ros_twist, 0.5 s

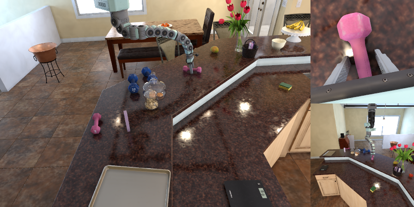R 522 515 16, 17 10 -98, 53 -85 1, 62. Base. Camera 1828 -949 1008, -66 48 -58, 63 78 -6

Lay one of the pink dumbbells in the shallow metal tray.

twist: {linear: {x: 0.015, y: -0.007, z: 0.066}, angular: {x: 0.01, y: 0.01, z: -0.02}}
gripper: {position: 0.000}
cmd_vel: {linear: {x: 0.000, y: 0.000}, angular: {z: 0.000}}
